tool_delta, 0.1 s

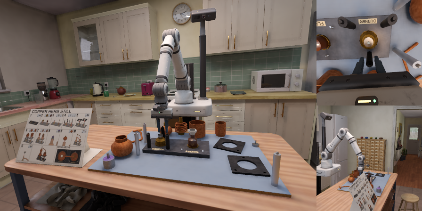R 5 313 836, 0 100 0, -97 0 24, 31. Base. Camera 402, -1 20 98, 100 7 0

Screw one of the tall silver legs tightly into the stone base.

R500500498500500500500
